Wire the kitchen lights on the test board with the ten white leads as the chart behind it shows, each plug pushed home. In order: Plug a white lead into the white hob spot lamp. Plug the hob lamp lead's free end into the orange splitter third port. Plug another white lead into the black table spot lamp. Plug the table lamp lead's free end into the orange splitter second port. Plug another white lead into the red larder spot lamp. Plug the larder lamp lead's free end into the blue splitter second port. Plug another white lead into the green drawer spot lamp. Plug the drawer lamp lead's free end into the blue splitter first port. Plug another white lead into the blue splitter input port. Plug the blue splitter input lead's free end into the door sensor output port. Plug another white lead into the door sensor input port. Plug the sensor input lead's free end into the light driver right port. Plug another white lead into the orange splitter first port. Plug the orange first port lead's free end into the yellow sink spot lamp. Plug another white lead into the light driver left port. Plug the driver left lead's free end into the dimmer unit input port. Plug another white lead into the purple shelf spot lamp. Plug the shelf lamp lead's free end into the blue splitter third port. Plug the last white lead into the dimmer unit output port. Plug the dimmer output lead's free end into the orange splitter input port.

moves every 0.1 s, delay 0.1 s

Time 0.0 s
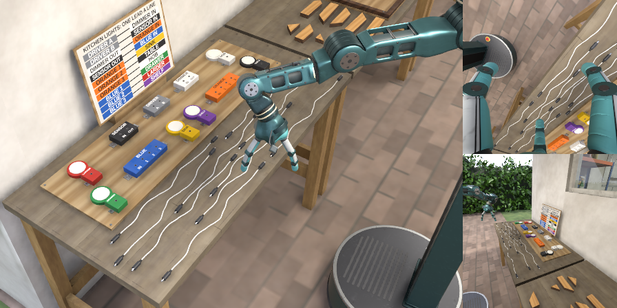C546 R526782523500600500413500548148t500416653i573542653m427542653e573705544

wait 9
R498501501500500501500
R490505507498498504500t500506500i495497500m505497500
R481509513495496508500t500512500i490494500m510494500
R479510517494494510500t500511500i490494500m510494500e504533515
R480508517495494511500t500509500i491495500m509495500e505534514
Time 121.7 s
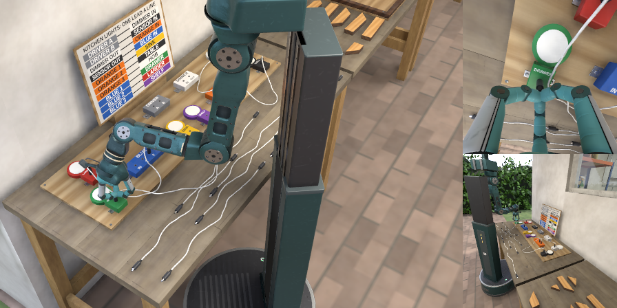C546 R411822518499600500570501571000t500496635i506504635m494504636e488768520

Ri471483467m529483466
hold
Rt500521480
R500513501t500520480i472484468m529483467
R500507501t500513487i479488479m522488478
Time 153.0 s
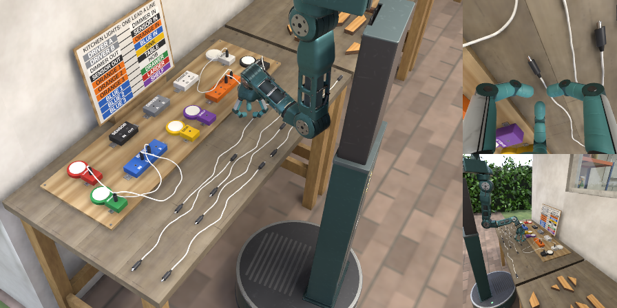C546 R517832623500600500504500400025t500480637i518511637m482510637e562778557

R502517500
R500510500
R500504500
R500501500500499500500
Ri499500500
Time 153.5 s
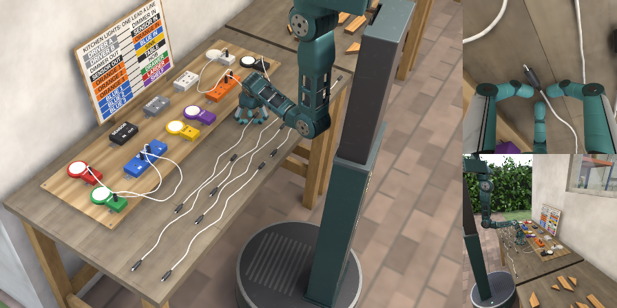C546 R518838624500600500504500400024t500480636i518510637m482510636e562778556

hold
Rt500502500i497498500m502499500
R500500500t500504500i496497500m504498500
R500499500t500504500
Rt500504500i496498500m504498500
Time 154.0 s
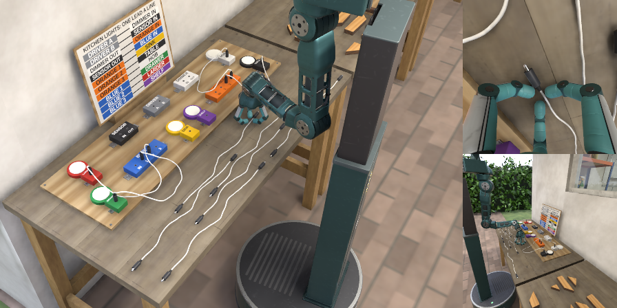C546 R518838624500600500505500400018t500483636i515509636m484509636e562778556

Rt500504500i496497500m504498500
Rt500504500i496497500m504498500
Rt500504500i496497500m504498500
Rt500504500i495497500m504497500
Rt500504500m505497500
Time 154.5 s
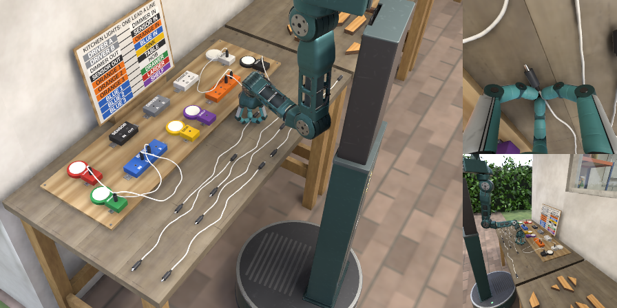C546 R518838624500600500505500400007t500488636i510506637m489506637e562778556

Rt500505500i495497499m505497499
Rt500505500i494497499m506497499
Rt500506499i498499498m502499498
R500500500t500506495i492495493m508495493
R500497500t500515487i479488480m521488480
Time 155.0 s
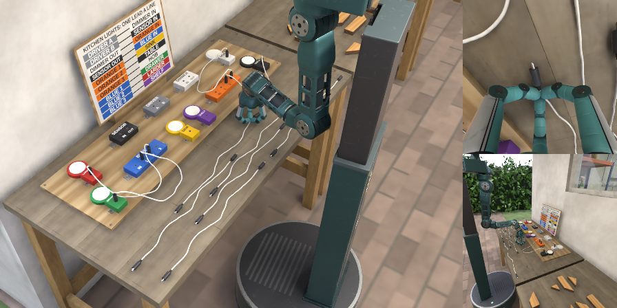C546 R518837624500600500505500400002t500492638i509505639m491505638e562778556

R499492500t500522479i471483466m528484468
R499486499t500519483i475485473m525486474
R498482498t500514489i479488480m520488481
R496482497t500511492i484491486m516491486
R496485497i483490485
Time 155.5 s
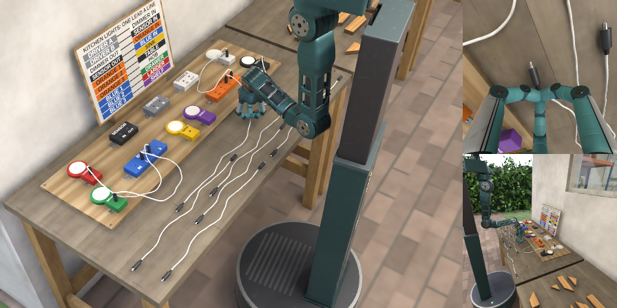C546 R517831623500600500505500400000t500494636i506504637m493504637e562778557

R497491498m517490485
hold
hold
hold
R499487500499498501500t500512491i482490483
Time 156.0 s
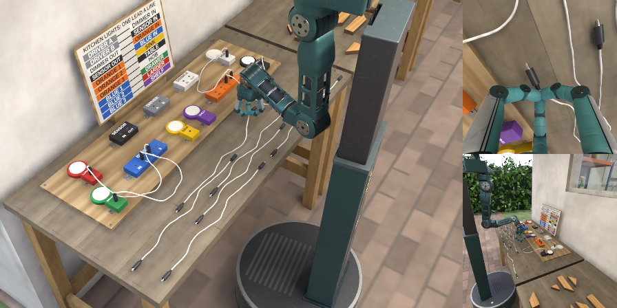C546 R516828622500600500505500400000t500494636i507504638m493504637e562778557

R497472499497496502500
R493458495495493503500
R488452490494491504500
R477459480494490504500t500513489i481489481m518489482
R466472471493490503500t500515487i478487477m521488478
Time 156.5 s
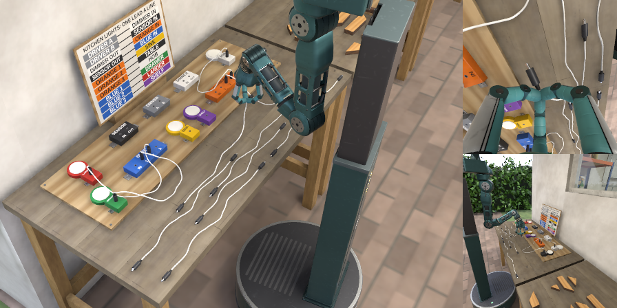C546 R512809619495600493516494402000t500494636i507504638m493504637e558779561

R459486466493490503500t500517485i475486473m524486475
R455496463493490504500t500519482i473485469m526485470
R455500462492491503500t500521479i471483464m528484466
R455501463492491503500t500523477i470483460m529483462
R455501463492490503500
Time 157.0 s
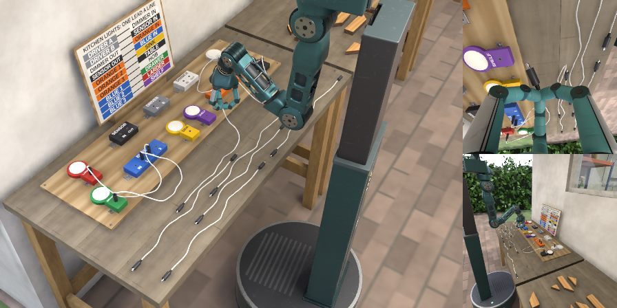C546 R489804599493598480535483408000t500494636i507504638m494504637e550779568

R454501462492490503500
R455501463492491502500
R455501463492491502500
R455500463492491502500
R454500463492490502500
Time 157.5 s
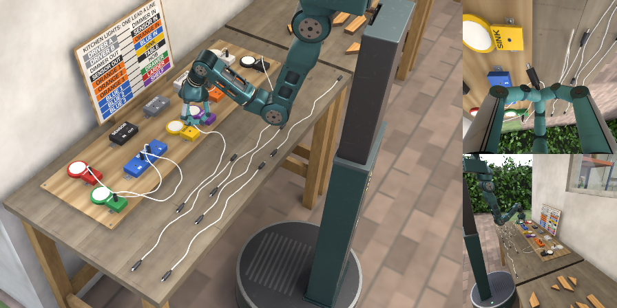C546 R465804579494593465552473419000t500494636i506504638m494504637e535777571

R455501463492490502500
R455501463492491502500
R455500463492491501500
R454501463493491501500
R454505464493491501500
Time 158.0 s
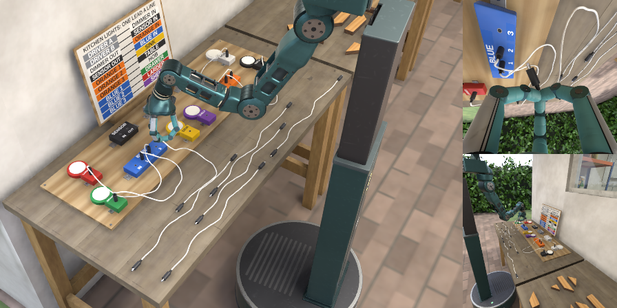C546 R440804558501587451566463435000t500494636i506504638m494504637e515770570

R457510468492491500500
R464519478493492500500
R473527489495494501500
R485524497496496501500
R494516502
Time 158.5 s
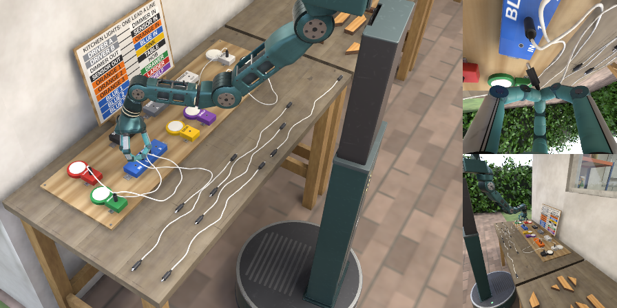C546 R421813545510581442574455451000t500494636i506504638m494504637e496757567

R499508502
R500503501500500501500t500521481i472484467m527485468
Rt500518484i475486472m524486474
Rt500515488i479488479m520488480
R500500501t500512491i482490484m516490485
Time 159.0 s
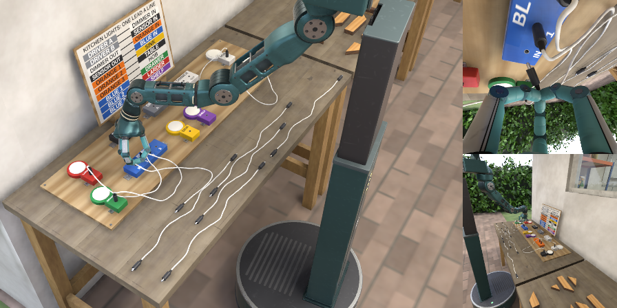C546 R421816545510580441575455452000t500494636i507504638m494504637e494755568

R500502504499500499500
R501504508497500499500i482490483m517490484
R501505509497500499500
R501506508497500500500
R499505503
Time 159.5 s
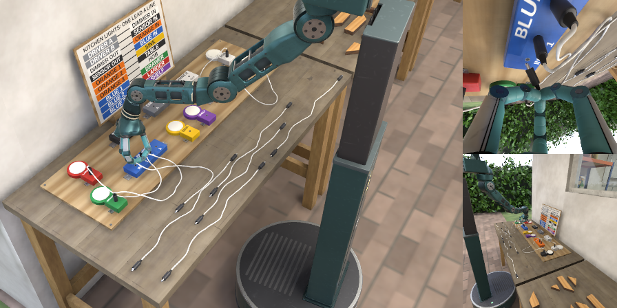C546 R421817548511578438575453454000t500494636i507504638m494504638e493753570

R500505497
R499504493
R500505494
R500503498502500500500
R500501502504500500500
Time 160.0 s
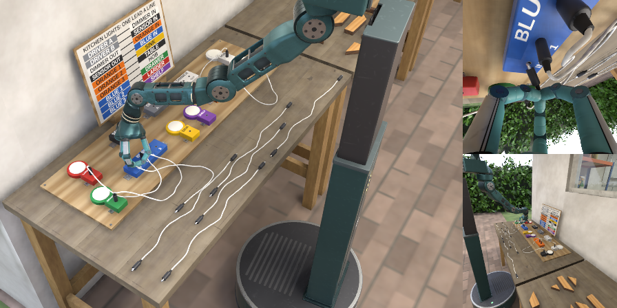C546 R421820547511577437575452454000t500494636i507504638m494504638e492753570

R500500503508500501500
R499500503511500502500
R500500504513500502500t500513489i480489481m518489482
R500500505514500502500t500516487i478487477m521488478
R499500505514500503500t500518484i475486472m524486473
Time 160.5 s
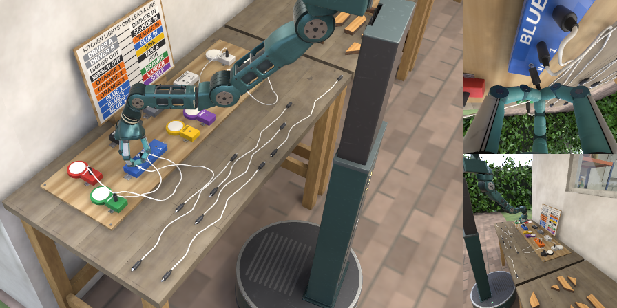C546 R420820549508588452576464446000t500494636i507504638m494504638e494755567

R499502506515500502500t500520482i473484468m526485470
R499503507515500502500t500522479i471483464m528484465
R499504507515500502500t500524477i470482460m529483462
R500505507516500502500
R500506507516500501500
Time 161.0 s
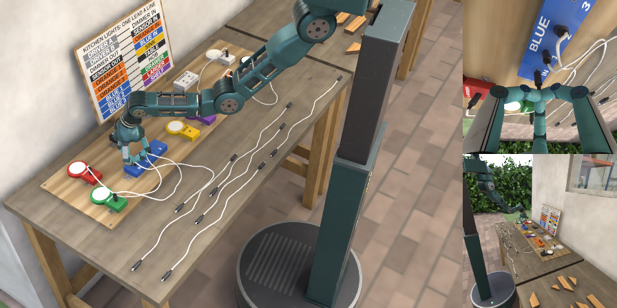C546 R419819552503598478577484439000t500494636i506504638m494503637e496757561

R500506507515500501500
R500507507514500502500
R501508505509500501500
R503509503
R503511502
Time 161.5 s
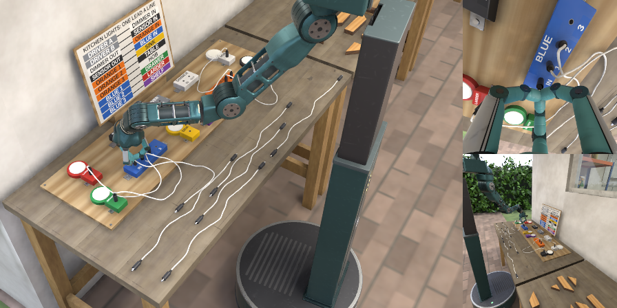C546 R418820555499600500578501437000t500494636i506504637m494503637e497757556

R503514502
R502519501
R503525501
R504523501t500523478i470483462
Rm529483464
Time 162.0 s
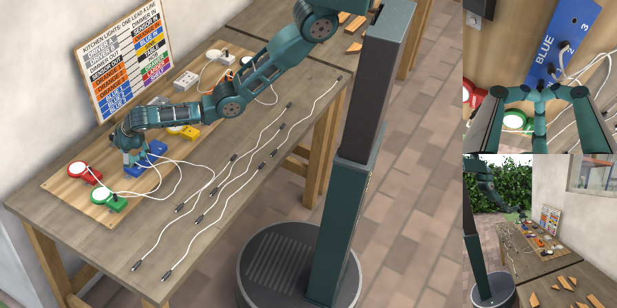C546 R418822555498600501578502437000t500495635i506503636m494503636e496756555

Ri471483464
hold
hold
R502515503
R502507502t500519482i474485470m526485471
R501500501t500505493i488493487m512493487
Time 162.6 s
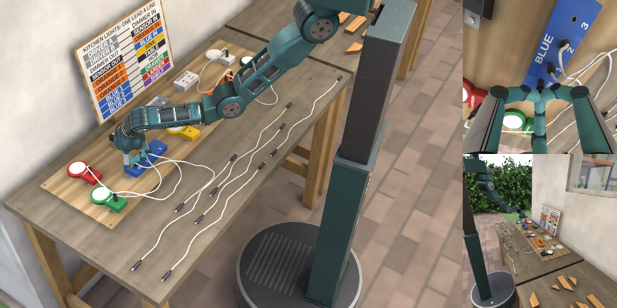C546 R418823555498600501578502437000t500495635i506503636m494503636e496756555

R500499501t500489500i506503498m494503498
Rt500484503i512507501m488507501
Rt500483503i513507501m487508502
R501499501t500491502i513507503
R503489499t500498500m497502501
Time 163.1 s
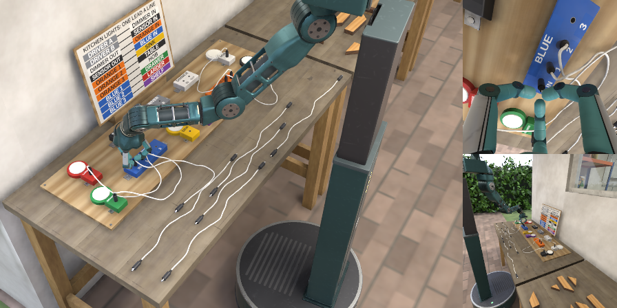C546 R418822555500600501578500437018t500481637i513508634m485509636e497757555

R505478496500503499500t500502500i501501501
R512479490500517496500i498499500
R518485484500532494500i497498500
R522492481499540493500
R524496481497541494500
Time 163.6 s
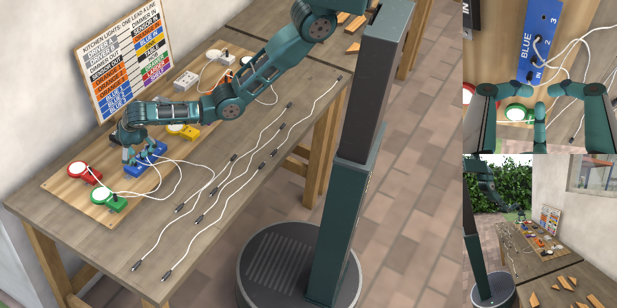C546 R424814551505600499560497420025t500480637i519511636m482510636e496755552

R526498481492539499500
R528500481486537507500
R528501483481533513500
R527501484478530517500
R525501485477531515500
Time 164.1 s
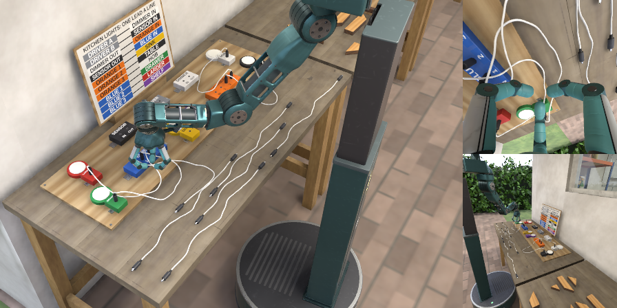C546 R437813540492597478496477403024t500480637i518510636m482510636e504762553

R523501486476532511500
R519502487475532506500
R518502488475533503500
R517501488475534500500
R518501487474533497500
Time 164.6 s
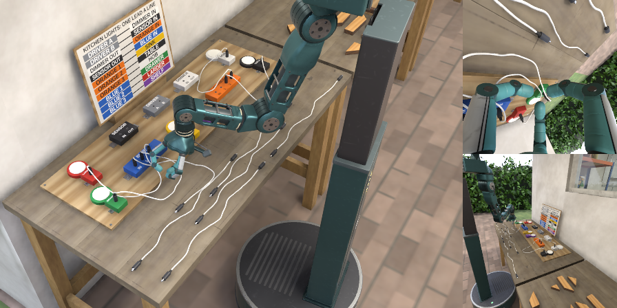C546 R448813532453576456453436439024t500480637i518510636m482510636e529775560

R518501487474532493500
R518501487475532490500
R518500486477532487500
R519500484478532484500
R521500482482532482500
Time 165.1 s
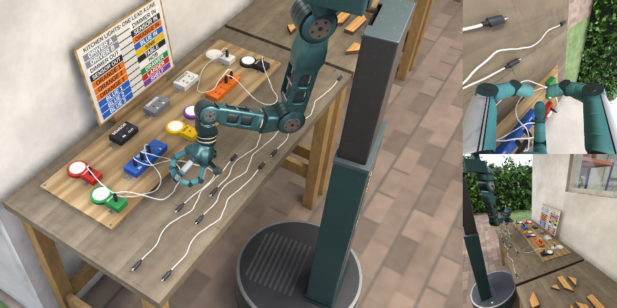C546 R458812524435565460427433510024t500480637i518510636m482510636e545779564

R524500480486531481500
R525500479492530483500
R524500480498529486500
R522500482501529492500
R519500484501527497500
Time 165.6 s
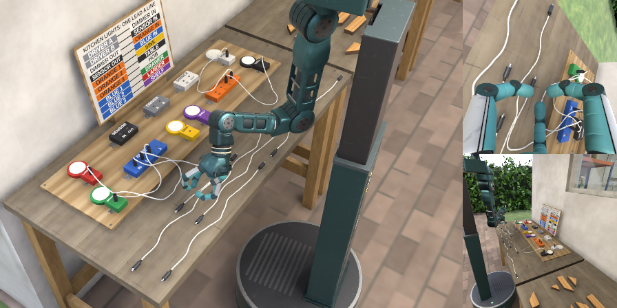C546 R470812514439577483434462565024t500480637i518510636m482510636e551779564

R514500489501520500500
R508500494500513501500
R504500498500507501500
hold
hold
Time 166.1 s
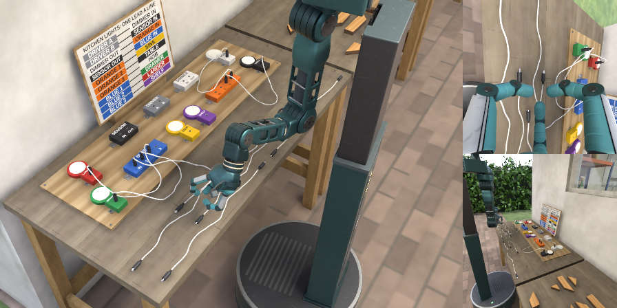C546 R477812509438578505458462583024t500480637i518510636m482510636e552779564

hold
B501500499
B509500494
B523500484
R497501501 B538499473
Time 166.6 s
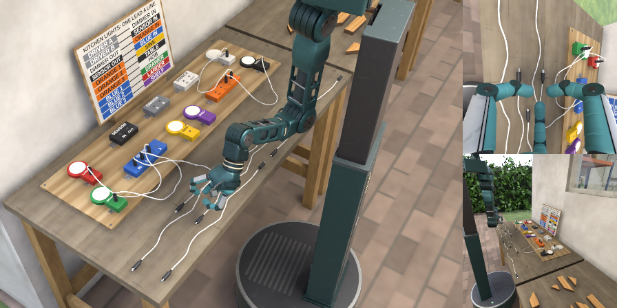C546 R476812510438578505459462583024t500480637i518510636m482510636e551779565

R494502503 B548498464
B554498461
B554498463
B547499467
B535499475
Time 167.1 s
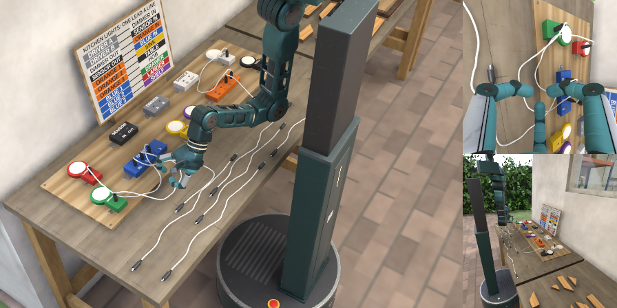C546 R447813536439578513469462587024t500480637i518510636m482510636e530779579

B520500485
hold
R503499497
hold
hold
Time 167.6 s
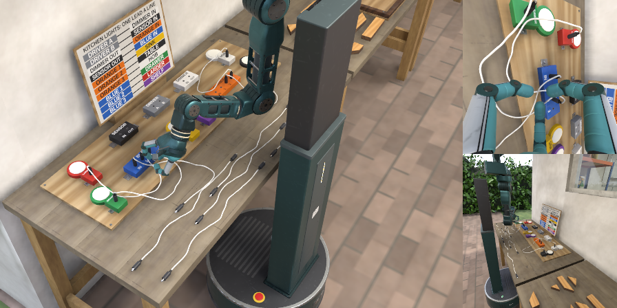C546 R437813546440578516474462589024t500480637i518510636m482510636e522779586

hold
hold
hold
hold
hold
